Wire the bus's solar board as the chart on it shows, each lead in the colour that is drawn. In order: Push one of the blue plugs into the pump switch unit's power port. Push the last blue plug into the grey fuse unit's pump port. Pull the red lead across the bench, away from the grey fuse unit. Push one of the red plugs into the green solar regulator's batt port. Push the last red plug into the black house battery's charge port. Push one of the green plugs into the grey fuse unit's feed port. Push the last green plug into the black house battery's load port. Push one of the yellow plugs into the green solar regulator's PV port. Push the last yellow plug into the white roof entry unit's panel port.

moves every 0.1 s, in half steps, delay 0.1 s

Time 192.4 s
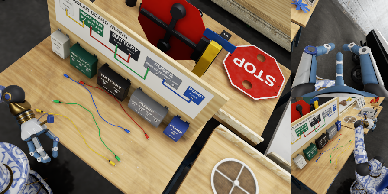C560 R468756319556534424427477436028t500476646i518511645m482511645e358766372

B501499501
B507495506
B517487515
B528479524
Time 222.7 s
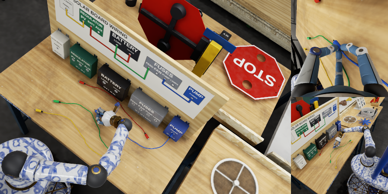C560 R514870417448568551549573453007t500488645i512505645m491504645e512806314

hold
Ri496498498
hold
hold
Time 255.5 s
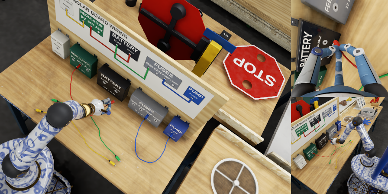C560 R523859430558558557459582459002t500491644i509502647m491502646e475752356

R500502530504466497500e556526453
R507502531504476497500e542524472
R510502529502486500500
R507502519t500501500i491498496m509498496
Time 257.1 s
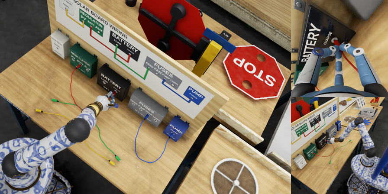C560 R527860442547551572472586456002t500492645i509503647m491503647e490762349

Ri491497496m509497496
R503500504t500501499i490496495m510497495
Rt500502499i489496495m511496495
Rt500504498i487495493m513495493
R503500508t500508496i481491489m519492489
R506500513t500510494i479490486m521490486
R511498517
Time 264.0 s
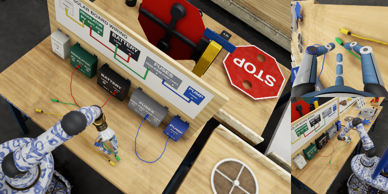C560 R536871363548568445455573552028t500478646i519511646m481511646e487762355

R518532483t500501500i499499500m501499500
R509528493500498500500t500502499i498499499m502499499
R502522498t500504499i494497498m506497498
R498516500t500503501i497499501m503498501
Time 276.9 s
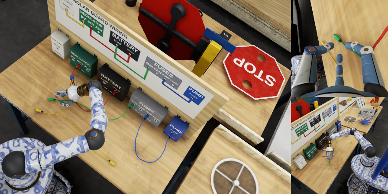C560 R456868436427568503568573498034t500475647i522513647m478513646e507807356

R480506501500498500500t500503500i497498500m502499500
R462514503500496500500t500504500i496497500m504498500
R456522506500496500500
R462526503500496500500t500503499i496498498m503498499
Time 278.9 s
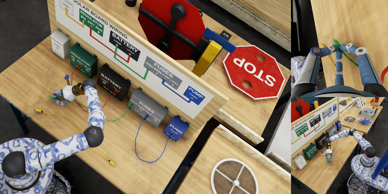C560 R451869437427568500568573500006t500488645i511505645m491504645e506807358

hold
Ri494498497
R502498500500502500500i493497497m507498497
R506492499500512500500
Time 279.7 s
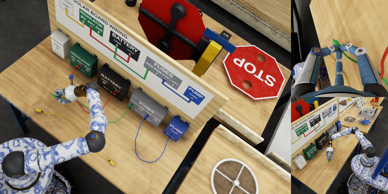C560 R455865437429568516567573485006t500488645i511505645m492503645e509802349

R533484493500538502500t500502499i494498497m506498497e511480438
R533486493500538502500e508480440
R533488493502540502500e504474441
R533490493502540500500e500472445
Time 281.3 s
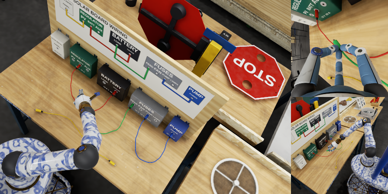C560 R486859438485566574512575435005t500489645i510505646m491503646e499768327

R532498512502538500500
R530498514500540500500
R531500516500540498500e445450569
R529500518500538498500e444458571
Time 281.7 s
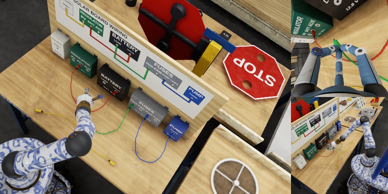C560 R493859441507565576493576435005t500489645i510505646m491503646e490758338

R527500520502538498500
R527500522502540498500
R526500523500540498500
R522500525500538498500i493497497
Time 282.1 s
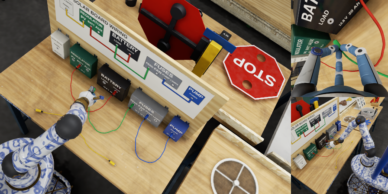C560 R500860445528564571475577441005t500489645i510505646m491503646e480753352

R520500525500534498500
R520502527500526500500
R518502528500516500500
R511504517
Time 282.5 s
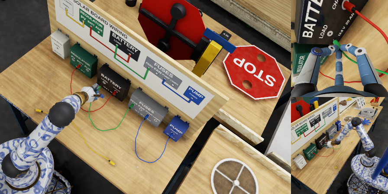C560 R505860451541564565465577447005t500489645i510505646m491503646e474754362

R503502506
hold
hold
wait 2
R508500511500502498500
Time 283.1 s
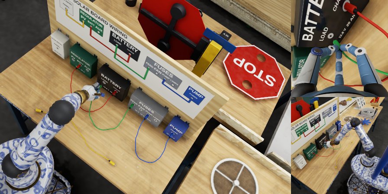C560 R505860451542564564464577447005t500489645i510505646m491503646e474754363

R513502520502502498500
R513502520
R510500515
R508498511t500504498m508498496
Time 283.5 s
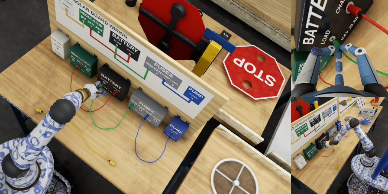C560 R508860455543563565465577448005t500489645i510505646m491503646e474756365

R508500511t500503499m507498497
hold
hold
hold
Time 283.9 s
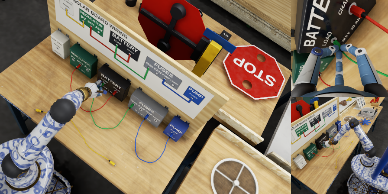C560 R508860456543563565465577447005t500490645i510506646m491504646e474757366

R509498505
R513496508
R516496514t500502499
R517498520
R520498523502500498500
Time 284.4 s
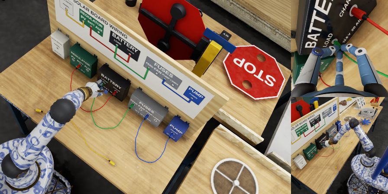C560 R509860457542564564464577447005t500491645i510507646m492507646e474757366

R524496527
R522496525
hold
hold
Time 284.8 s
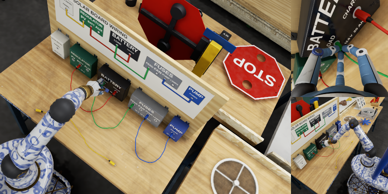C560 R510859459542564564465577447008t500492644i510510646m491510646e474757367

hold
hold
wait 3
R511504506
R504506497
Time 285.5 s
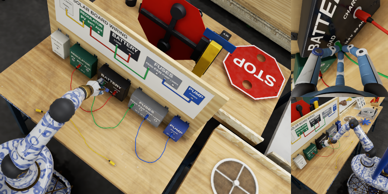C560 R510859459542564564465577447007t500492644i509510646m491509647e474757367

R499508494m508492496
R497504490
R497502492
hold
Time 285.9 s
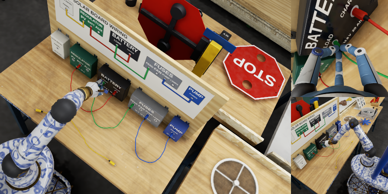C560 R510860457543563565465578448004t500490645i509504646m490503646e475757366

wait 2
Rt500498500i499501499m503501498
R499500496t500491501i507505500m495506500
Rt500486501i512508501m489509500
Ri512508501m488510500
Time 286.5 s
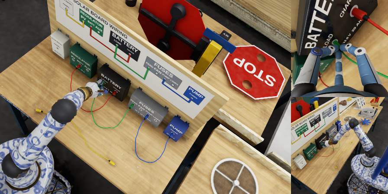C560 R510860457543563565465578448011t500485646i512506645m488505646e475757366

Ri508505501
Rm496503500
hold
R497498496
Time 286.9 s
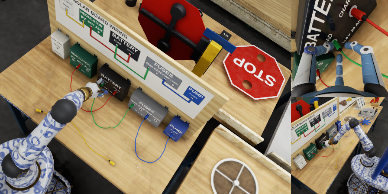C560 R509860457543563565465578448034t500476646i522512646m478513646e475757365

R481490479500498500500e486482488
R464482463500494502500
R459482457500482502500
R464488463498470500500
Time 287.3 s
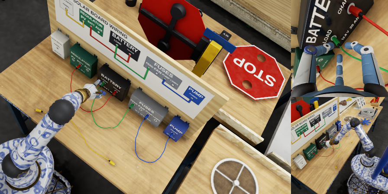C560 R504858451540563567467578447034t500475646i522512646m478513646e474753360

R465492469498464500500
R463494471498462502500
R463496471498462502500
R465496471498460502500
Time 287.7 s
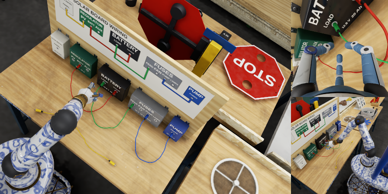C560 R496856445522564574481577439034t500475646i522512646m478513646e480752347

R464496473498460502500
R464498473500462500500
R464500475500462500500
R464500475498460502500
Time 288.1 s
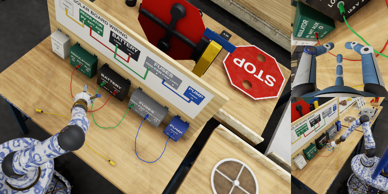C560 R487855439502565576499576435034t500475646i522512646m478513646e489757333

R464500475498460502500
R464500477500462502500
R463502479500462500500
R462502477498460500500
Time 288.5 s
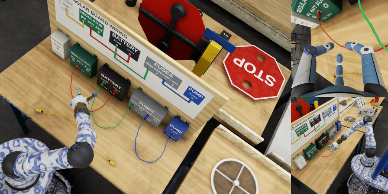C560 R479855433480565573517576437034t500475646i522512646m478513646e498768321

R462502477498460500500e539570462
R463504479500462502500e534570471
R463506479500462500500e528562482
R461504479498462500500e523554491
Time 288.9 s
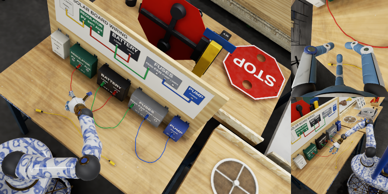C560 R470856428461566564535575444034t500475646i522512646m478513646e505781315

R461504479498462500500
R461508479498462500500
R461510481498462500500
R461510481498462500500
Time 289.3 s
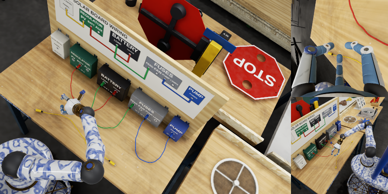C560 R461858423445567550550574455034t500475646i522512646m478513646e509790316

R459510482498462500500e514534524
R459512484500464498500e512534527
R462514485500464498500e509528535
R462516485498462500500e508524539
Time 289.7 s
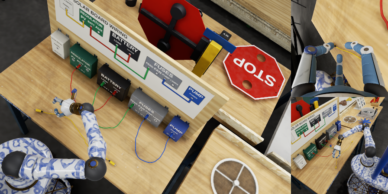C560 R453860419434568533561574470034t500475646i522512646m478513646e511797322

R463520485498464500500e505524546
R466524489500466498500e503524548
R471526492500474498500e502522540
R477526495500482500500
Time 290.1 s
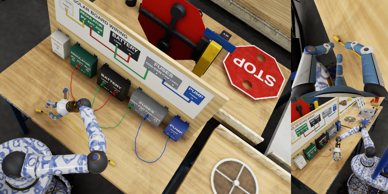C560 R445865415428568515567573487034t500475646i522512646m478513646e512802332

R488516498500490500500
hold
hold
hold
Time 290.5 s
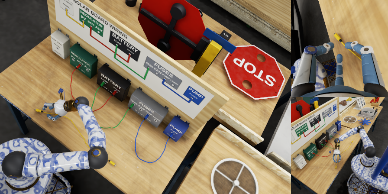C560 R443868415428568510568573491034t500475646i522512646m478513646e512803334

R480506505500504500500t500504500i496498500m503498500
R463512507500506500500
R457520508500506500500m503498500
R465526507500506500500i497499499
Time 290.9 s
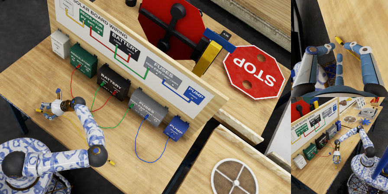C560 R436870416428568512567573488027t500479646i519510647m481511646e511803337

R477528505t500505498i493496497m506496497e502512512
R490524501t500503500i497499500m503498500e501516508
R496520501500502500500t500503501i498499501m503499501e501510504
R500516500t500502502i499499502m501500502e500508502
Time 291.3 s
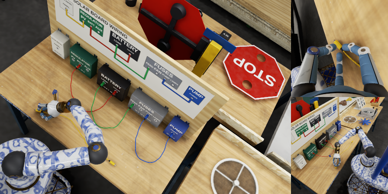C560 R433876417428568514567573487019t500482646i515508646m484509646e511805339

R500512500t500504501i497498501m503499501
R500514500t500505500i496500501m503500501
Rt500506500i496501501m504501501
R498510500t500501499i496502501m504502501
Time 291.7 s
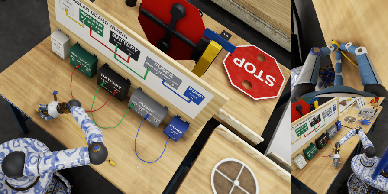C560 R433877417428568514567573487011t500485648i512502646m487503646e512806339

Ri495501501m504502501
Ri499504501m505502501
R498500498t500503499i498504500m501504501
R500486498t500507498i495502498m504503499
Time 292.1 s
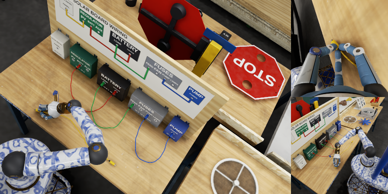C560 R433877417428568514567573487009t500484647i511502647m490502646e512806339

R514462498t500508497i491499496m506500497
R525446494t500507497i491497495m508497495e500476474
R520460495t500505497i490496495m509496495
Rt500505498
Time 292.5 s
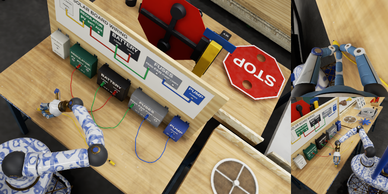C560 R437868416428568514567573487005t500489645i509504646m490504646e511802335

hold
hold
R503490510500510500500
R505480520500522500500
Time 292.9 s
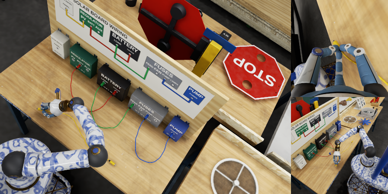C560 R437868417429568516567573485004t500489646i509504646m490504646e511801335

R506476527500532502500
R505478536502536502500
R506482540502538502500e491464495
R506484542502540502500e488458500
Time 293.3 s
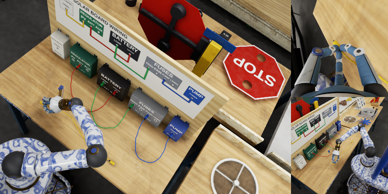C560 R439863425434568533560574469004t500489646i509504646m490504646e510793333

R508486541502540502500e481450511
R506488542500538502500e475438520
R506490544502538500500e466430531
R506492544502540500500
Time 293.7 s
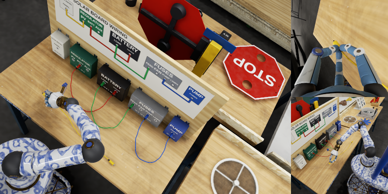C560 R440861435446567551548574453004t500489646i509504646m490504646e505780338

R508494543502540500500
R508494543502538500500
R507494546502538500500
R509494545502540500500
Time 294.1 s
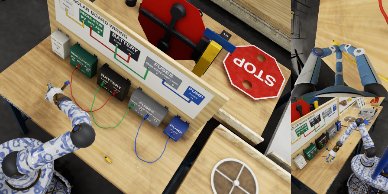C560 R442860445462566565532575442004t500489646i509504646m490504646e491764349

R509494545502540500500
R509496545502540500500e418456560
R509496545502540498500
R509498545502540498500
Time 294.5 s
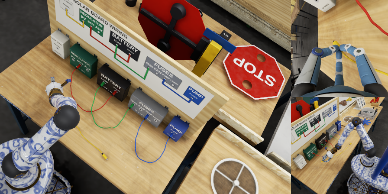C560 R445859455482565574514576436004t500489646i509504646m490504646e474754361

R509498547502540498500
R511498547502540498500
R511498545500540498500
R509500545500538498500
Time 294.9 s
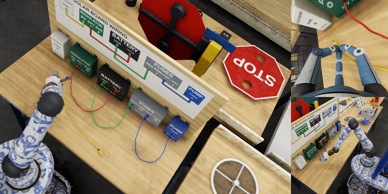C560 R448859465505564576495577436004t500489646i509504646m490504646e459752372

R509502545502538500500
R513504545502540500500
R515504544500540498500
R513504545500540498500
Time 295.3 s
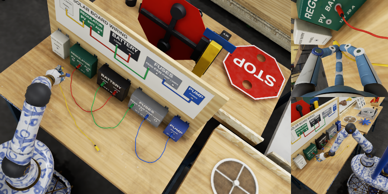C560 R451859475526563573477577441004t500489646i509503646m490504646e446754381

R512504543500538498500
R514504538500534498500
R513506536500524500500
R515506532500514500500
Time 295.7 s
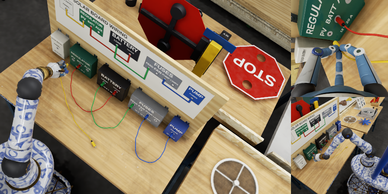C560 R455859483543563564464578448004t500490646i509503646m490504646e439760388

R511504519
hold
hold
hold
R507502509502502498500
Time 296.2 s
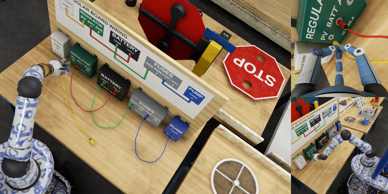C560 R456860485545563563463578449004t500490646i509503646m490504646e438762390

R513504518
R513502518502502500500
R510500515
R508500511
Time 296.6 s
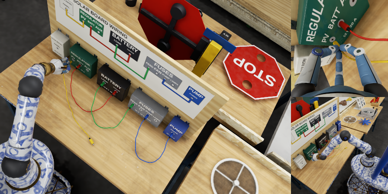C560 R458860489546562563463579450004t500490646i509503646m490504646e439764392

R508498511
hold
hold
hold
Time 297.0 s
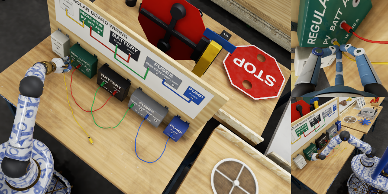C560 R459860490546562563463579450004t500490645i509504646m490504646e439765392

R507500505t500505497i489495494m510495494
R511500508t500510494i483491489m516492490
R516498514t500512493i481490487m519490488
R519496517t500511494
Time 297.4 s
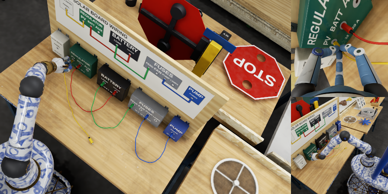C560 R460860491546562563463578450003t500492644i509504646m491506646e440765393

R521496521i480489487
R524498525
R521500521
Rt500505497i483489489m516488490
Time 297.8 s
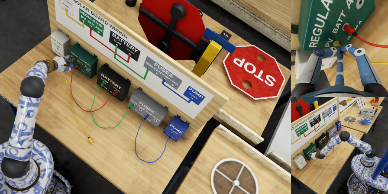C560 R461860492545563563463578450002t500496643i508507646m491508646e440766393

Rt500503498i485489491m514489491
Rt500498501i490492495m509492495
R518500516t500497501i492493496m507493496
R511502506
R504504497t500498501i493492496m508492496
R499506494
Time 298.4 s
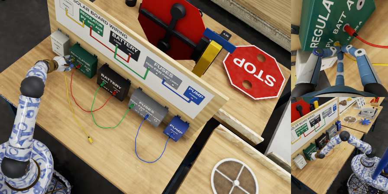C560 R461860492546562563463578450005t500493644i507507646m489508647e440766393

R495504491
hold
Ri494497497
Rm508498497
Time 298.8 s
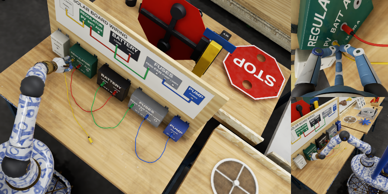C560 R460860491546562564463579451003t500491645i507503646m488504647e440765393

Rt500501500i495498498
hold
R497500496t500497500i500501499m504501498
Rt500490501i508506500m496505499
Rt500486501i513509500m491508500
Rt500488501i513509501m490509500
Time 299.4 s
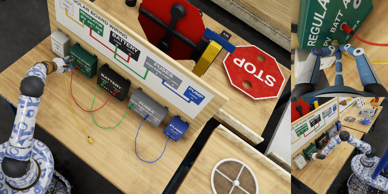C560 R460861491546562564463579451011t500484646i511505646m487506646e440765393

hold
Rm496503500
hold
R499498494
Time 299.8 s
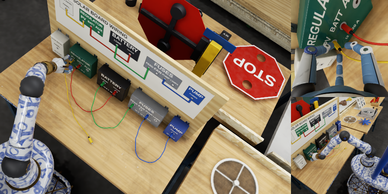C560 R460860490546562564463579451034t500475647i522512647m478513646e440765393

R494490473500502500500e488478486
R490480447500506500500
R494480434500518500500
R504486433498530500500
